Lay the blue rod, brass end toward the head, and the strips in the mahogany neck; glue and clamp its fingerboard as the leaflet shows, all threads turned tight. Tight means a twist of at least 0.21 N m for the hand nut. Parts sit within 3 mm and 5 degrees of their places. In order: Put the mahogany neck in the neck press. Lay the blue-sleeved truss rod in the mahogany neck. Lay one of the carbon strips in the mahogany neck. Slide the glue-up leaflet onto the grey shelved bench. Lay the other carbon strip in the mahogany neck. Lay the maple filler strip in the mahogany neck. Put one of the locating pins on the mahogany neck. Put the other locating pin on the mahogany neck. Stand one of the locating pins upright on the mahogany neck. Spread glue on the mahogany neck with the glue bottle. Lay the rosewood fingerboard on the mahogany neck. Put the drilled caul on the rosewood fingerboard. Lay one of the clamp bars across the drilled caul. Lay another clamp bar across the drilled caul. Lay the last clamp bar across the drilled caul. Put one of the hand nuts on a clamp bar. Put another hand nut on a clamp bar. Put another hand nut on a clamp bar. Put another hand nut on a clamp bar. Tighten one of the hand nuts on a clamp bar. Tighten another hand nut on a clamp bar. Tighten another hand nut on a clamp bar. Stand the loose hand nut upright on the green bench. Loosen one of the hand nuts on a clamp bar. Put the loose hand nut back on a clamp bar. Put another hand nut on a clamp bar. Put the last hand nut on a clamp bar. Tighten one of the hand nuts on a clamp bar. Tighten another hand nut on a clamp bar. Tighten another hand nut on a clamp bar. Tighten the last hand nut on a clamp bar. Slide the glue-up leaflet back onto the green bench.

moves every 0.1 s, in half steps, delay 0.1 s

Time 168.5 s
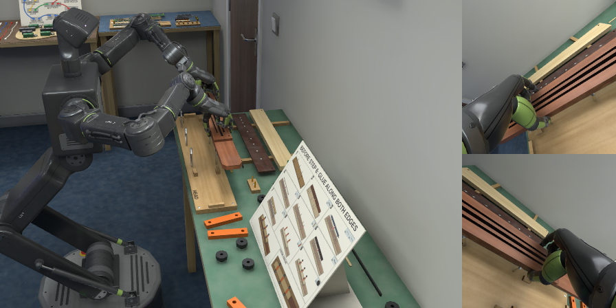C529 R487694633508600502598492520038t515511624i515582625m506545563r490543556l478542551e438658552 L473693700507600501402508481038t516489624i515418626m506455563r490457556l478458551e408636762

R451564476 L454564476e522516488
R476574490 L476576490e524528492
R492570497 L491574499e523532493
R496554502499500502500 L496556502
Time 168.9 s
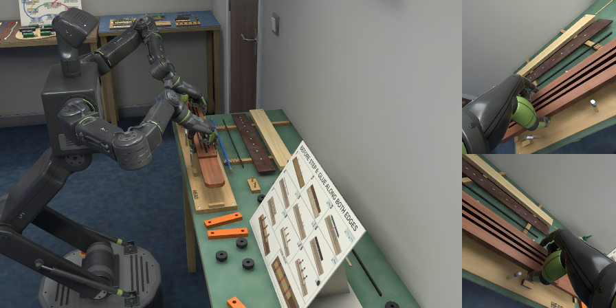C529 R477707627507600502598492520038t515511624i515582625m506545563r490543556l478542551e432664545 L463707694507600501402507481038t515489624i515418626m506455563r490457556l478458551e412640760

R496534502 L497534501
R496516500 L496516500
hold
R497496501
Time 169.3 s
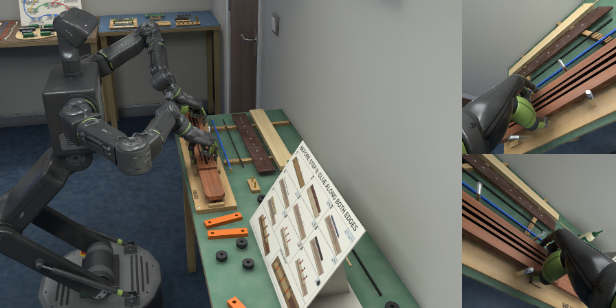C529 R476717627506600502598493521038t515511624i515582625m506545563r490543556l478542551e432668545 L463716694507600501402507481038t515489624i515418626m506455563r490457556l478458551e415644759

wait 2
R499496502
L498498503
R498496503
hold
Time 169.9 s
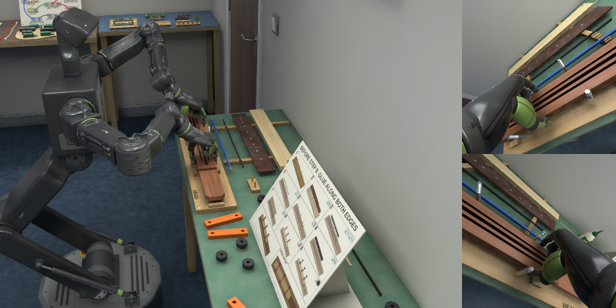C529 R476717627507600502598493521038t515511624i515582625m506545563r490543556l478542551e432668545 L463716694507600501402507481038t515489624i515418626m506455563r490457556l478458551e415645759

Rt501525496 L498496503
hold
hold
R499502502 L497504501
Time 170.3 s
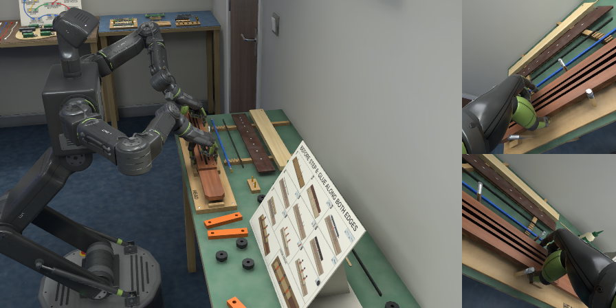C529 R476717627507600502598493521038t515511624i515582625m506545563r490543556l478542551e433668545 L463716694507600501402507481038t515489624i515418626m506455563r490457556l478458551e415645759

R499510502 L497510501
R499514502 L497514501
R497514501 L499514502
R497512501 L497514501
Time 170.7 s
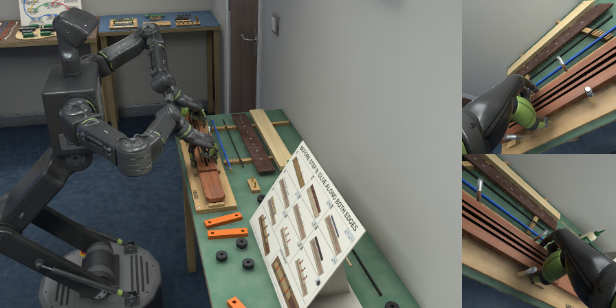C529 R477719628506600502598493521038t515511624i515582625m506545563r490543556l478542551e433669545 L462718694507600501402507481038t515489624i515418626m506455563r490457556l478458551e415646759

R497510501 L497510501
R499504502 L497504501
hold
hold
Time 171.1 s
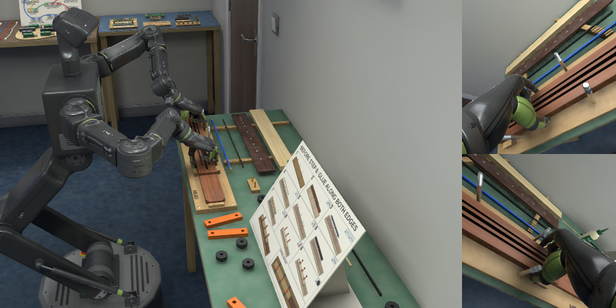C529 R477722627507600502598493520038t515511624i515582625m506545563r490543556l478542551e433670545 L462721694507600501402507481038t515489624i515418626m506455563r490457556l478458551e416648759

R497500501t500519498i502482498 L499500502t501480497i501520497
Rt500506500i501494500 Lt500493500i500507500
Rt500499500i500501500 Lt500501500i500499500
Rt500497500i500503500 Lt500503500i500497500
Rt500495500i500505500 Lt500504500i500495500
Rt500494500i500506500m500499505r500500503l500500503 Lt500506500i500493500m500501505r500500503l501502502
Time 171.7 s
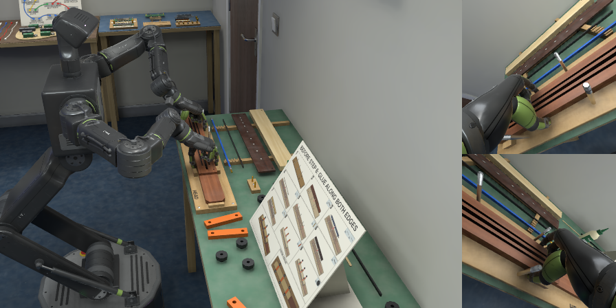C529 R477722627506600502598493520042t515508624i515585625m506545563r490543556l478542551e433670545 L463721694507600501402507481042t515492624i515415626m506455563r490457556l478458551e416648759

R499498502t500496500i500504500m500499506r500499504l500499503 Li500496500m500501506r500501504l500501503
Rm500500506r500498507l501498506 Lt500502500m500500506r500502507l501502505
R497496501m500500506r500499504l500499503 Lm500500506r500501504l500501503
R497488501m500500505r500501503l500500503 L497490501t500499500m500500505r500499503l501502503
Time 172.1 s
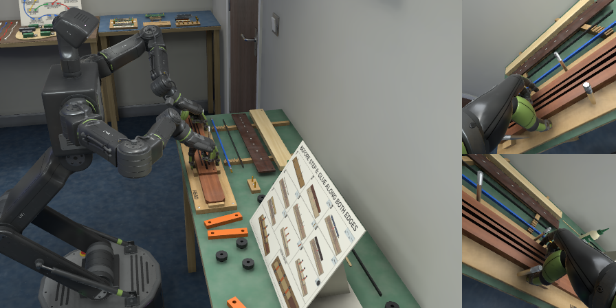C529 R477722628506600502598493520048t515504625i515589626m506544569r490541562l479540556e433670545 L463721694507600501402507481049t515497624i515410626m506456569r490459562l478460555e416648759

R497478501t500505500i500495500m500499504r500499504l500499503 L497478501t500495500i500505500m500500504r500501504l500501504
R497460501t500511500i500489500m500500502l501499503 L497458501t500489500i500511500m500500502e487472501
R502442501t500511500i500489500 L499442502t500489500i500511500e482462503
R515428502t500510500i500489500 L513430506499500502500t500490500i501511500e479462503
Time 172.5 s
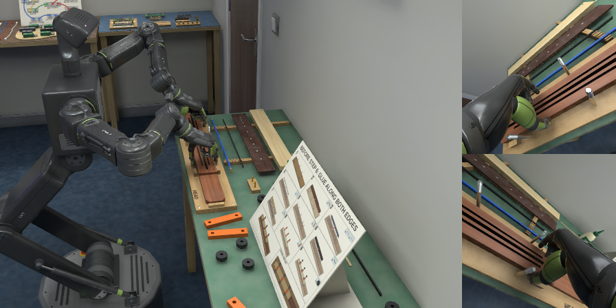C529 R477716627507600502598493520037t515511625i515582626m506544574r490540566l479539559e433669545 L463715694507600501402507481037t515489625i515418626m506456574r490460566l478461559e415645759

R532428506499500502500t500509500i500488500 L531430510500500504500t500491500i500512500
R560452510498500506500t500509500i500487500e523472527 L560454514498500506500t500491500i500513500
R582484512499500509500t500509500i500491500 L580484520497500508500t500491500i500509500
R583516510497500508500t500510500i500493500 L582518521499500509500t500490500i500507500
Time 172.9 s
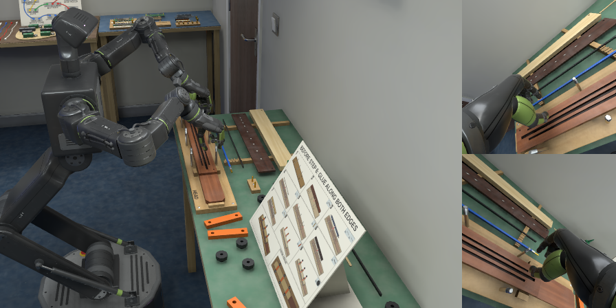C529 R486704629504600501598496520019t515522625i515567626m506544574r490540566l479539560e435663548 L472704696503600500402503481019t515478625i515433626m506456574r490460566l478461560e412639759

R567538509498500506500t501503499i501494499r500500499 L566538518t500497499i500506498
R537552505t501512497i502485496m500500498r500501498l500500498 L536554511499500502500t501488497i502515496m500500498r500500498l501499498e521530489
R509556501t500503499i500496499m499500500r500501500l500500499 L508556503t500497499i501504499m500501500r500500499l501500500
R496544500t500509498i501493498m500500498r500500499l500500499 L496542500t500491498i501507498m500500498r500500498l501500499
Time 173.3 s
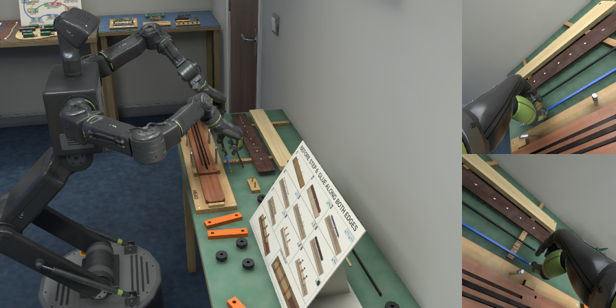C529 R499713631499600501598501521002t516532623i516555624m506544573r490540565l479539559e441665554 L484713699498600499402498481002t516468623i516445623m506456573r490460565l479461559e417645757

R494526501t500497501i499505501m500500501r500500501l500500501 L496526500501500498500t499502501i498492502m500500501r500500501l500500501
R499512502t500498502i499507502 L497512501t500499500i500499500
Rt500496502 Lt500504502i499493502
hold
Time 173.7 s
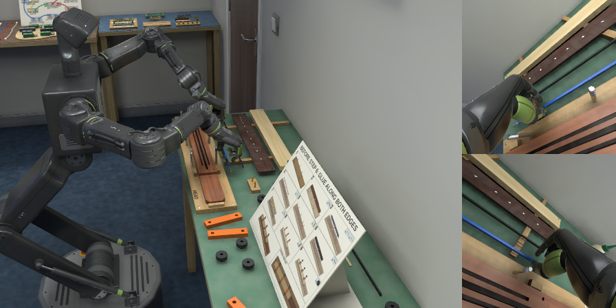C529 R498719630500600501598500520005t515532624i516560625m506544574r490540566l478539559e441668554 L484718699499600500402499481002t515466623i516442624m506456574r490460566l479461559e418648757

Rt500502500i500499500 Lt500502501i499497501
Rt500502500i500499500 Lt500495499i500504499m500500499r500500499l500500499
Lt500498500i500501500m500500501r499500500l501500500
Lm500500501r500500501
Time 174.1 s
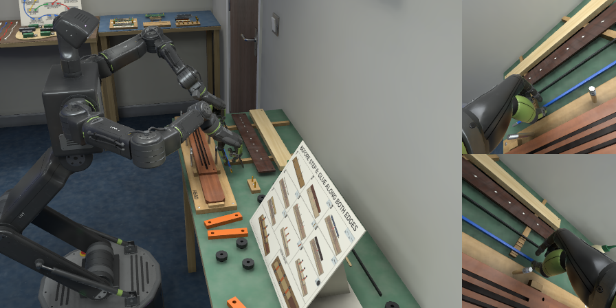C529 R498719630500600501598500520004t515533625i516560626m506544574r490541566l478539559e441668554 L483718699499600500402499481002t515466624i516441625m506456574r490460566l479461559e418648757

Li500498501r500500501l500500501
Lt500501500
hold
R497498501 L497500501
R497508501 L497510501
R496518502 L499520502
R496524502 L499524502
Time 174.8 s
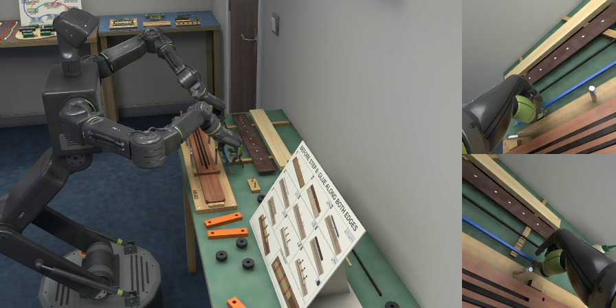C529 R498719630500600501598500520004t515533625i516560626m506544574r490541566l478539559e441668554 L483719699499600500402499481004t515467624i516439626m506456575r490460566l478461560e418649757

R496522502 L497522501
R497512501 L497512501
hold
hold
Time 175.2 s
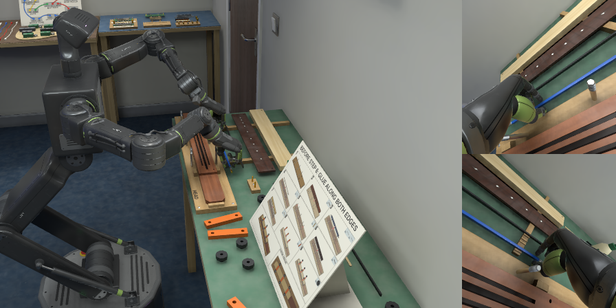C529 R498724631500600501598500520004t515533625i516560626m506544574r490541566l478539559e441670554 L484724699499600500402499481004t515467624i516439626m506456575r490460566l478461560e419652757

R497498501t500506500i501495500 Lt500495500i500505500
hold
Rt500506500i501494500 Lt500495500i501506500
Rt500506500i500494500 Lt500496500i501506500
Rt500505498i500495498 Lt500499499i500503499
